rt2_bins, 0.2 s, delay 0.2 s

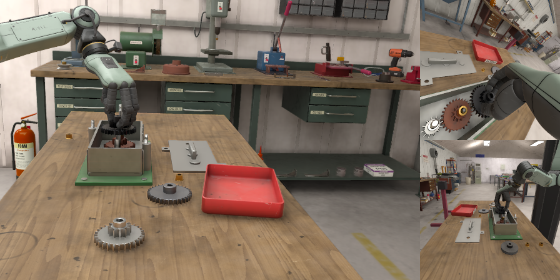R 366 -381 116, 0 0 -100, -55 -83 0, 33, tips 21 29 148, 31 82 149, 8 81 150, -13 51 69. Base. Camera -639 -775 364, 95 15 -26, 17 -98 6

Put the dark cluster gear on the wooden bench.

0 118 125 134 128 127 129 215 128 129 127 128 128 128 128 127 128 128 128 127 128 128 128
